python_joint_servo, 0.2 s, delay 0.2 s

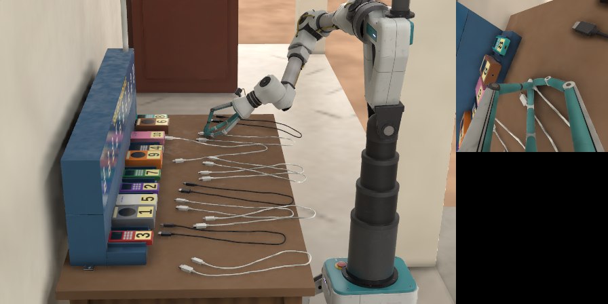R joints 46 70 -97 121 -15 -60 -72, 557 -330 16, 78 -14 -61, -60 10 -79, 3, tips 0 -3 196, 10 2 197, -10 2 198. Torso joints 377. Base. Camera 671 2198 1052, -7 -91 -40, -100 7 0
arm.servo_j([0.805, 1.222, -1.687, 2.104, -0.269, -1.053, -1.259])
arm.gripper.move(0.003)
arm.move_thumb(0.000, -0.003, 0.196)
arm.move_index(0.010, 0.002, 0.197)
arm.move_middle(-0.010, 0.002, 0.198)
torso.move(0.377)
base.move(0.000, 0.000, 0.000)

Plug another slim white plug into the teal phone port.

arm.servo_j([0.897, 1.291, -1.639, 2.047, -0.143, -0.846, -1.392])
arm.gripper.move(0.004)
arm.move_thumb(0.000, 0.003, 0.194)
arm.move_index(-0.009, -0.005, 0.190)
arm.move_middle(0.011, -0.006, 0.189)
